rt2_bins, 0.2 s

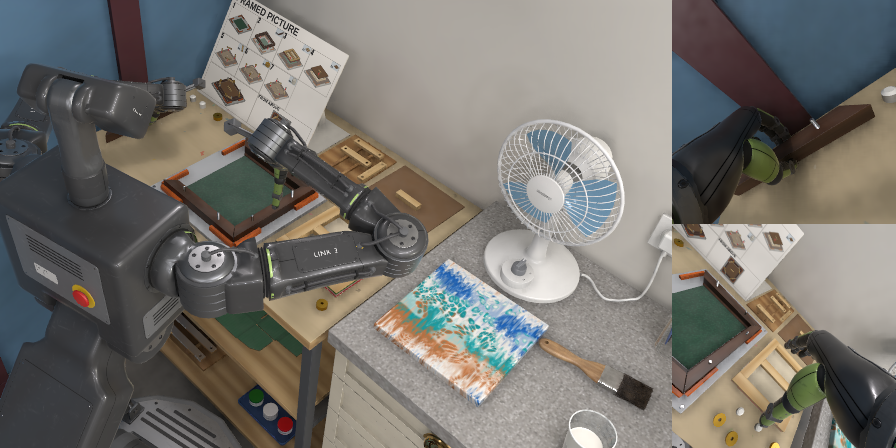R 412 -137 200, 0 0 -100, 100 0 0, 96, tips 15 -12 123, 21 106 124, 4 106 125, -13 107 122, -28 104 102. L 588 442 22, 7 30 -95, -21 -93 -31, 22, tips 15 -27 124, 23 -64 125, 6 -64 125, -10 -40 61, -21 -40 55. Base. Camera -531 -720 1191, 64 32 -70, 52 -85 8

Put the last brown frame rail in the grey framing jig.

0 128 128 128 128 128 128 0 128 128 128 128 128 128 128 128 128 128 128 128 128 128 128 128 128 134 128 128 124 237 128 128 128 128 128 128 128 128 128 128 128 126 128 128 127 128 128 128
